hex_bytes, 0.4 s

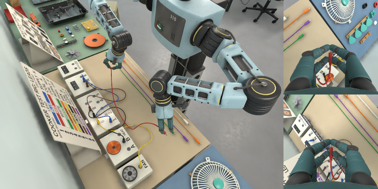R -127 705 726, -29 91 28, 94 32 -7, 0, tips 18 -6 131, 19 6 131, -19 12 132, -19 -11 132. L 132 704 356, 20 91 -37, -12 -35 -93, 0, tips 19 4 131, 19 -8 131, -19 -12 131, -19 11 131. Base. Camera 912, 3 80 60, 100 -4 0

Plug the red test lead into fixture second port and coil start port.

36494780B6D0440BEEFFF80080080080080080080080080080080080047E7B78DE9624723A3FFF800800800800800800800800800800800800800800800
